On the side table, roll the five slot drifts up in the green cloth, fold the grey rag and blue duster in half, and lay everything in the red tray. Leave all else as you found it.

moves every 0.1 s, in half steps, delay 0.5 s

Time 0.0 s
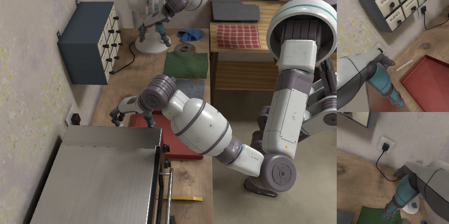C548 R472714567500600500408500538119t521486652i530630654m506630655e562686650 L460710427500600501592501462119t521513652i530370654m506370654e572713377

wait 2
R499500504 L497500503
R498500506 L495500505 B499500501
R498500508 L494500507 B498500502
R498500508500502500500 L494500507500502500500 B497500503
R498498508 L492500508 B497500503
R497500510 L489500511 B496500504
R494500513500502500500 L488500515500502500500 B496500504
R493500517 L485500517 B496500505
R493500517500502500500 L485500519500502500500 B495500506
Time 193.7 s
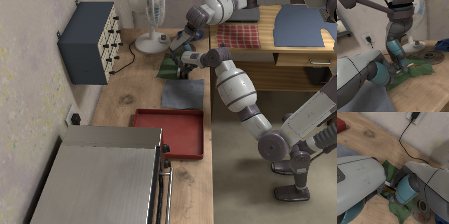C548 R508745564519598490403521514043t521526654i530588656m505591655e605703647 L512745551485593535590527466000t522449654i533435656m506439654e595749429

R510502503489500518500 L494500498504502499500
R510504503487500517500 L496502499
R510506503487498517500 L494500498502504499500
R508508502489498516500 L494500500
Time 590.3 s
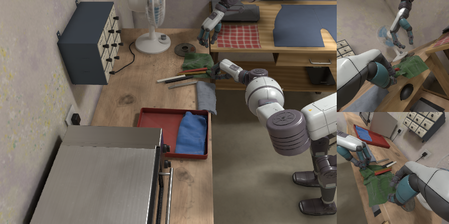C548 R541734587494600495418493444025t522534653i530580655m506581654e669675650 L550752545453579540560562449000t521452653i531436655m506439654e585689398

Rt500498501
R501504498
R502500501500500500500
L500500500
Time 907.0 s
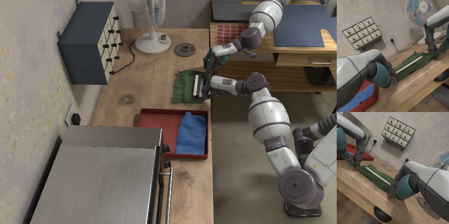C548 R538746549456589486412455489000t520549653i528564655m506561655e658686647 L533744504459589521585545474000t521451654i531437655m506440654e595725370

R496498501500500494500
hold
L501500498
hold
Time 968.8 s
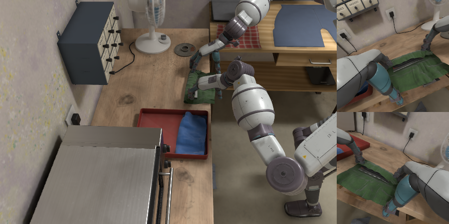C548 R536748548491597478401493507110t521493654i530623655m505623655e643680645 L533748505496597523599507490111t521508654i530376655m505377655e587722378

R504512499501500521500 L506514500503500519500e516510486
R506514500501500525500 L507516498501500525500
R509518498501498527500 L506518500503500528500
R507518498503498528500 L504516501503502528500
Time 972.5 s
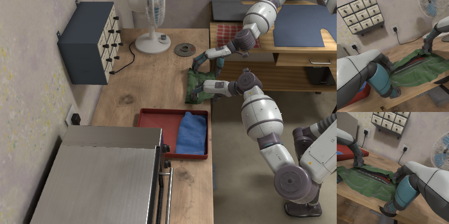C548 R535752548462590480408462507087t521504653i530612655m506612654e651687646 L530752506468591526593536490068t522487654i530399655m506399654e594729374

hold
hold
hold
hold
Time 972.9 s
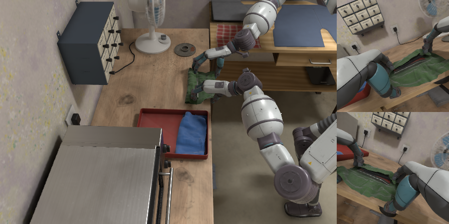C548 R535752548462590480408462507087t521504653i530612655m506612654e651687646 L530752506468591526593536490069t522487654i530398655m506399654e594729374

hold
hold
hold
hold
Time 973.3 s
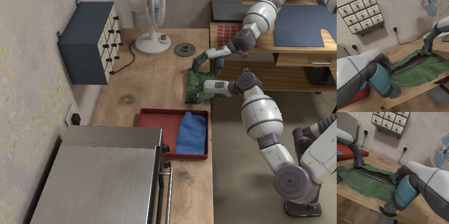C548 R535752548462590480408462507087t521504653i530612655m506612654e651687646 L530752506468591526593536490069t522487654i530398655m506399654e594729374

hold
hold
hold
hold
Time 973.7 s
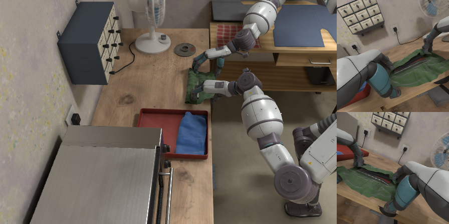C548 R535752548462590480408462507087t521504653i530612655m506612654e651687646 L530752506468591526593536490069t522487654i530398655m506399654e594729374

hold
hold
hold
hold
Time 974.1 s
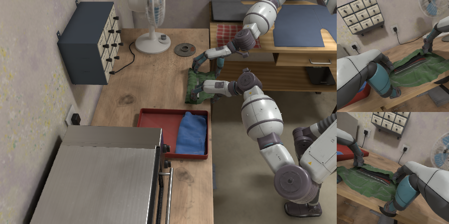C548 R535752548462590480408462507087t521504653i530612655m506612654e651687646 L530752506468591526593536490069t522487654i530398655m506399654e594729374

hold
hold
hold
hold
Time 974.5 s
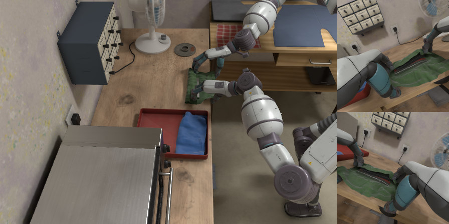C548 R535752548462590480408462507087t521504653i530612655m506612654e651687646 L530752506468591526593536490069t522487654i530398655m506399654e594729374

R496496501500502492500t500501500i500498500m500499500 L502496499
R491490502500502485500t500504500i500495500m500495500 L503492497500498500500m500499500
R489488501500500484500t500507500i500495500 L499490496500498494500t499499500e490486499
R492490500500500484500t500504500i500495500m500495500 L497492497499500487500
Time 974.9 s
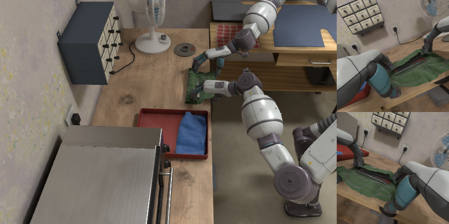C548 R535752548462590480408462507087t521504653i530612655m506612654e651687646 L530752506468591526593536490069t522487654i530398655m506399654e594729374

R492492500500500485500t500504500i500495500m500495500 L493490496498500485500
R492494500499500489500t500503500i500495500m500495500 L494494498498500485500
R491494502498500491500t500504500i500497500 L492492500499500487500
R493496502500500494500i500497500m500499500 L494494500499500487500
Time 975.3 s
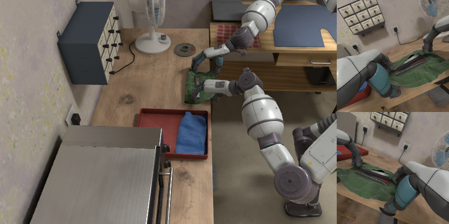C548 R534751549469593480405470507080t522508653i530608655m506608654e649685646 L531751505469591526593534491068t522486654i530398655m506399654e594728374

R496496501500500494500t500511499i500492499m500496499 L496494501499500489500
R498496499500500494500t501519498i500487499m500493499 L498496501498500491500
Rt501515498m500493499
R500500500t500507500i500494500m500494500 L500498500
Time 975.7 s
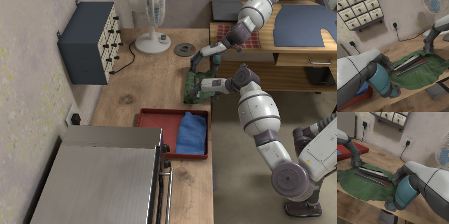C548 R533749548477595479403478507070t522512653i530602655m506603654e645683645 L530750505478594525596525490068t521486654i530398655m506398654e591725375

Rt499488501i500509501m500503501
Rt499484501i500513501m500507501
hold
hold
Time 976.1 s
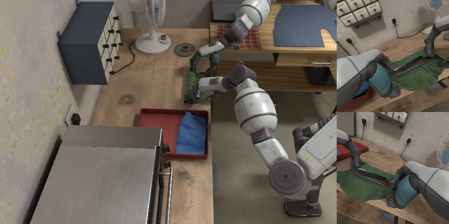C548 R532748549481596479402482507045t522528652i530591654m506597653e644682645 L529749505484596524598518490068t521486654i530398655m506398654e589723376

hold
hold
hold
hold
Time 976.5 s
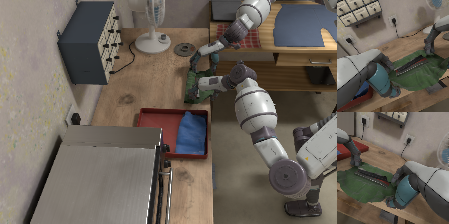C548 R532748549481596479402482507062t521517653i530600655m506600654e644682645 L529749505484596524598519490068t521486654i530398655m506398654e589723376

hold
hold
R500492500500500515500t500498500i500502500m500502500 L498492499501500511500t500504500i500497500m500496500
R499484498501500525500t500494500i500506500m500506500 L496486501503502519500t500507500i500493500m500492500
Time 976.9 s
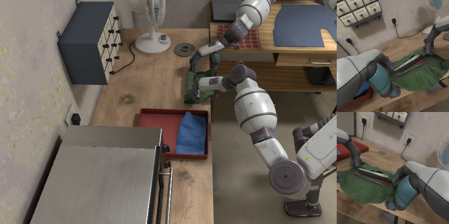C548 R532748549481596479402482507068t521514653i530602655m506602654e644682645 L529749505484596524598519490068t521486654i530398655m506398654e589723376

R492484498501500521500t500492500i500508500m500508500 L487484503502502517500t500508500i500492500m500492500
R479486501501500511500 L477486502
R468494502501500498500 L468494502501500496500
R468502504500500485500 L468500502499500487500
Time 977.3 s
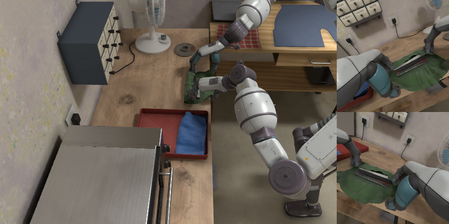C548 R532748549477595479403478507068t521513653i530603655m506602654e645683645 L529748505482595524597521490069t521487654i530397655m506397654e589723376

R479506502498500477500 L477504502498500479500e476480512
R489508501497500472500 L487508501499498475500e476480512
R496508501499500475500 L494510500498500479500
R499508502499500481500 L496510499498500483500
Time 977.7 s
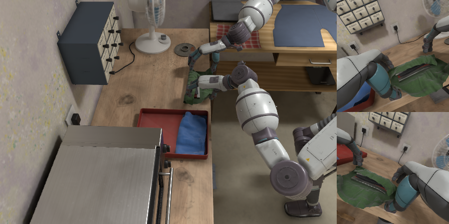C548 R528745549469593480405470507083t521506653i530610655m506610654e645685645 L525745505476594525596527489085t521494654i530390655m506390654e589723376

hold
R500502500501500496500 L500500500t500498500i500502500m500501500
L502498501500500500500t501493500i500505500m500503500
R500498500500500500500 Lt501488500i500508500m500505500
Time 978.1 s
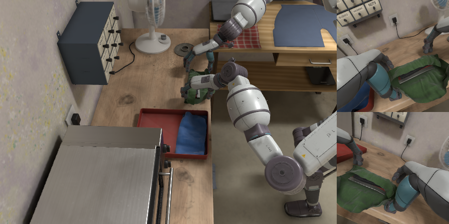C548 R525747549486597478401488507084t521506653i530610655m506610654e638682643 L522747505491597523599512489085t521495654i530389655m506390654e584720378

Li500507500m500505500
Lt500492500i500507500m500506500
Li500505500m500506500
Lm500505500
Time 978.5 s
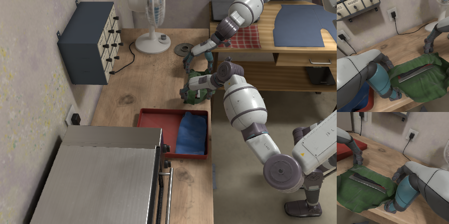C548 R526747549491597478401492507084t521506653i530610655m506610654e637682642 L522748505495597523599508489081t521492654i530391655m506391654e584719379

Li500503500m500505500
Lm500504500
Li500502500m500504500
Li500502500
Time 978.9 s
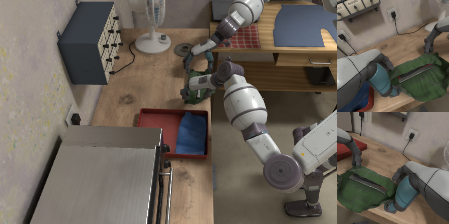C548 R526747549491597478401492507084t521506653i530610655m506610654e637682642 L522748505495597523599508489062t522481654i530400655m506398654e584719379

Lm500502500
hold
Li500499500m500499500
Lt499504500i500495500m500495500
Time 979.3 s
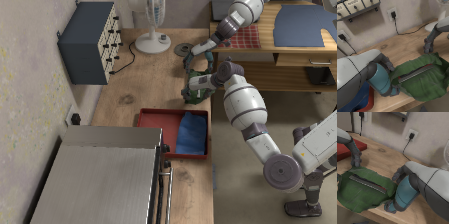C548 R526747549491597478401492507084t521506653i530610655m506610654e637682642 L522748505495597523599508489057t522480654i530403655m506403654e584719379

Lt499507500i500492500m500491500
Lt500510500i500490500m500490500
Lt500511500i500490500m500489500
Li500493500
hold
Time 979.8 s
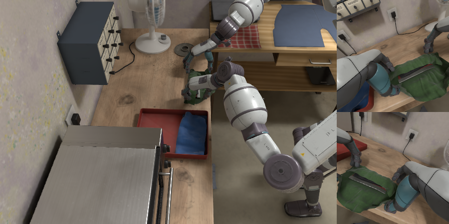C548 R526747549491597478401492507084t521506653i530610655m506610654e637682642 L522748505495597523599508489056t522480654i530404655m506404654e584719379

hold
hold
hold
hold
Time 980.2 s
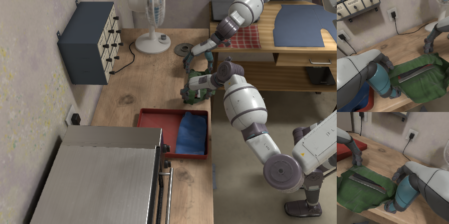C548 R526747549491597478401492507084t521506653i530610655m506610654e637682642 L522748505495597523599508489080t521492654i530392655m506392655e584719379

hold
L501494498
L501488496499502502500
L502480494
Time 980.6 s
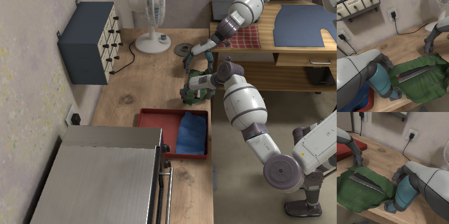C548 R526747549491597478401492507084t521506653i530610655m506610654e637682642 L522748505495597523599508489085t521495654i530390655m506389654e584719379

L504476495501502504500
L505468497502504509500
L508464500501508511500
L510462509501510513500e497484489
L510466515502512515500e498488493
L510478525505514518500e503500497
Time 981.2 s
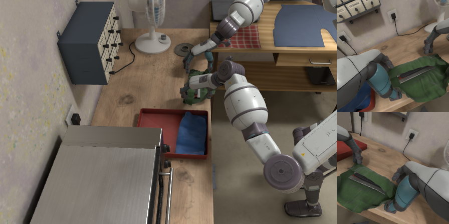C548 R526747549491597478401492507084t521506653i530610655m506610654e637682642 L522745504494597523599509489085t521495654i530390655m506389654e584718378

L509494534507516519500e507512498
Re498494501 L508500539507518519500e508514502
R500500500 L507504541507516519500e509516505
L506510539507516519500e513520506
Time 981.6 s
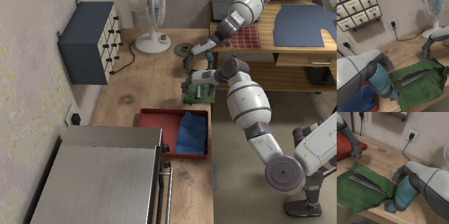C548 R526747549491597478401492507084t521506653i530610655m506610654e637681642 L524737505487596525597518483085t521495654i530390655m506389654e583716376

L507516537508516517500e515524504
L503522534508514515500e515524504
L502526530509512513500
L502530523508510510500
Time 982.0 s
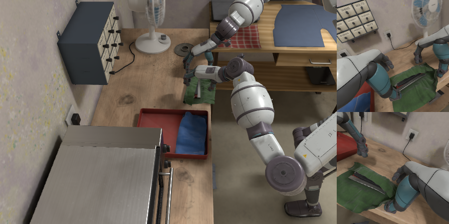C548 R526747549491597478401492507084t521506653i530610655m506610654e637681642 L525735513477592531591531473085t521495654i530390655m506389654e585718376

L500524516506508508500
L501518513504504507500
L500512508503502505500
L500508506501502502500
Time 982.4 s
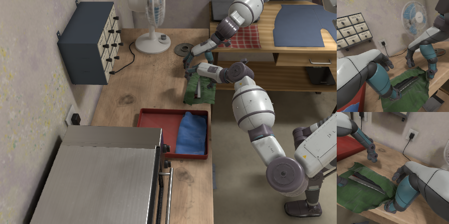C548 R526747549491597478401492507084t521506653i530610655m506610654e637681642 L526738521471587538583543466085t521495654i530390655m506389654e588723377

hold
L500500500
hold
hold
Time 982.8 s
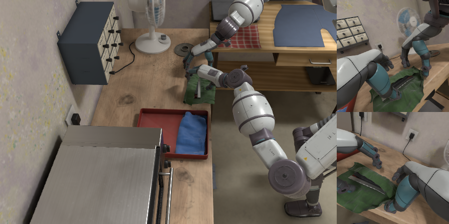C548 R526747549491597478401492507084t521506653i530610655m506610654e637681642 L526743525467584543579549463085t521495654i530390655m506389654e590727378

hold
hold
hold
hold
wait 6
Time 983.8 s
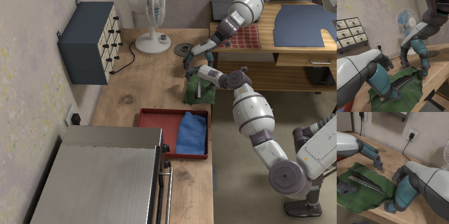C548 R526747549491597478401492507084t521506653i530610655m506610654e637681642 L526743525467584544578550463085t521495654i530390655m506389654e590727378

hold
hold
hold
hold
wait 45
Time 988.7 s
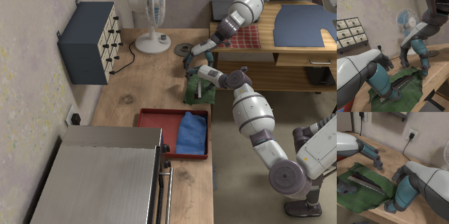C548 R526747549491597478401492507084t521506653i530610655m506610654e637681642 L526743525467584544578550463085t521495654i530390655m506389654e590727378

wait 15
L493502504501500498500
L487506511500500494500
L484506514498500493500
L484508514498500493500
L483506508497500495500
L486506505497500495500
L489502501
L491502502e493492502
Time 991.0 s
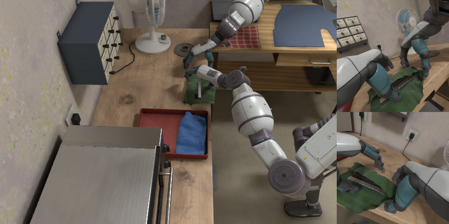C548 R526747549491597478401492507084t521506653i530610655m506610654e637681642 L524744526470585543580548463085t521495654i530390655m506389654e589726380

L491500502
L492500500
L494500500
L494500500
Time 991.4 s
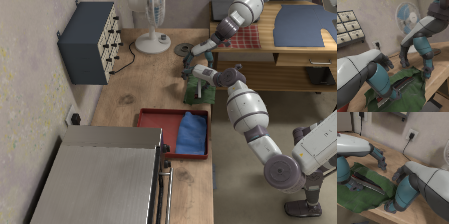C548 R526747549491597478401492507084t521506653i530610655m506610654e637681642 L521746528473587542581544462085t521495654i530390655m506389654e586725382

L493500502
L492500500
Lt500500499
L498500499
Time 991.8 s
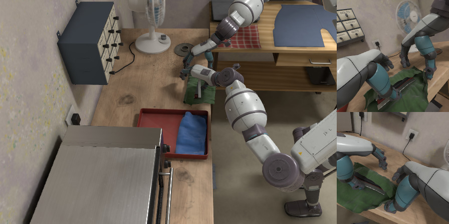C548 R526747549491597478401492507084t521506653i530610655m506610654e637681642 L520746528473587542581544462085t521495654i530390655m506389654e585724383

hold
hold
hold
hold
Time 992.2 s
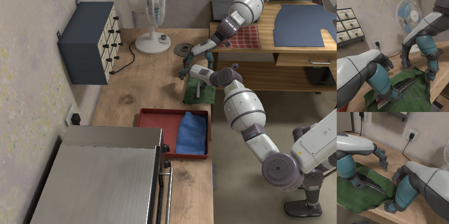C548 R526747549491597478401492507084t521506653i530610655m506610654e637681642 L518745528473587542581544462085t521495654i530390655m506389654e585724383

hold
hold
hold
hold
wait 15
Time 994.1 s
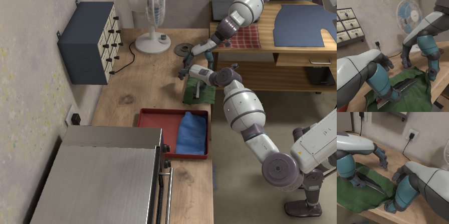C548 R526747549491597478401492507084t521506653i530610655m506610654e637681642 L518745528473587542581544462085t521495653i530390655m506389654e585724383

hold
L501500502
L508502508
L513502514
L511502513
L505502512
L503502511
L501502511
L498502506
L493502502
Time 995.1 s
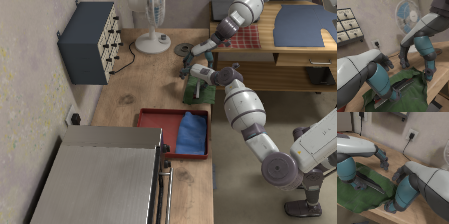C548 R526747549491597478401492507084t521506653i530610655m506610654e637681642 L520746531473587542581544462085t521495653i530390655m506389654e585725385

L492500500
L492498500
L492500500e494494500
L492500500e494494500
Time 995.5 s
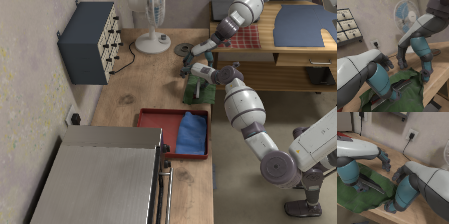C548 R526747549491597478401492507084t521506653i530610655m506610654e637681642 L520746533473587542581544462085t521495653i530390655m506389654e585726387

L492500500e496496501
L494500500e498498501
L493500502t500499501e497498503
L493500502e497498503
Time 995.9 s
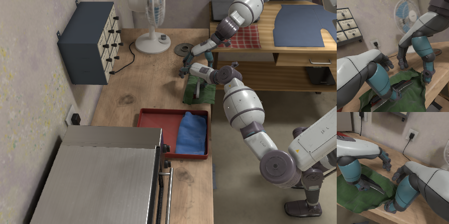C548 R526747549491597478401492507084t521506653i530610655m506610654e637681642 L519746533473587542581544462085t521495653i530390655m506389654e584725387

L494500500e499498502
Lt499499500
Lt499499500
hold
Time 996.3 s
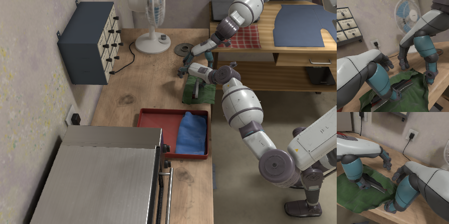C548 R526747549491597478401492507084t521506653i530610655m506610654e637681642 L517746533473587542581544462086t522496653i530390655m506389654e583725387

Lt499499500
hold
hold
hold
